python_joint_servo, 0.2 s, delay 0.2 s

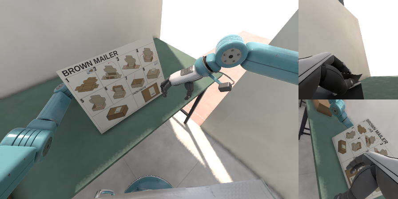R joints 89 56 -80 119 92 -58 -12, 446 -140 155, 0 0 -100, 31 95 0, 70, tips 15 4 124, 21 89 125, 4 89 126. L joints 51 20 -18 42 135 -37 -78, 732 216 90, 53 -71 -46, -70 -6 -71, 0, tips 16 -44 121, 20 -55 124, 5 -55 123. Torso joints 250. Base. Camera 165 -7 513, 60 -6 -80, -9 -100 0
right.servo_j([1.558, 0.979, -1.394, 2.072, 1.611, -1.005, -0.204])
right.gripper.move(0.070)
right.move_thumb(0.015, 0.004, 0.124)
right.move_index(0.021, 0.089, 0.125)
right.move_middle(0.004, 0.089, 0.126)
left.servo_j([0.895, 0.341, -0.321, 0.739, 2.364, -0.645, -1.364])
left.gripper.move(0.000)
left.move_thumb(0.016, -0.044, 0.121)
left.move_index(0.020, -0.055, 0.124)
left.move_middle(0.005, -0.055, 0.123)
torso.move(0.250)
base.move(0.000, 0.000, 0.000)

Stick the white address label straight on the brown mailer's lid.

right.gripper.move(0.069)
left.servo_j([0.892, 0.359, -0.337, 0.781, 2.351, -0.622, -1.321])
left.move_thumb(0.016, -0.048, 0.120)
left.move_index(0.020, -0.050, 0.122)
left.move_middle(0.005, -0.053, 0.123)
